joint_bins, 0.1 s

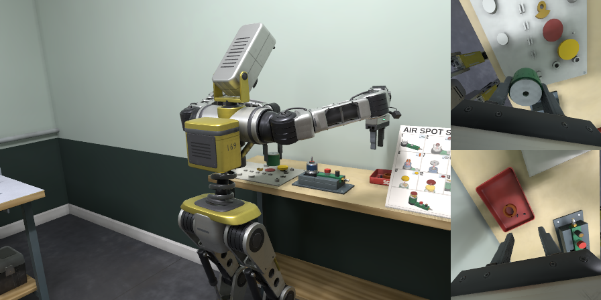R joints 105 44 -104 68 101 -90 -64, 544 -327 154, 0 0 -100, -100 8 0, 50. L joints 99 26 -99 116 95 -82 152, 350 51 97, 0 -1 -100, 89 -46 0, 56. Torso joints 406. Base. Camera -975 -908 536, 71 67 -23, 67 -74 -6

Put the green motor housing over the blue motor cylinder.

128 128 128 128 128 128 128 117 130 114 133 115 134 124 133 112 128 128 128 128
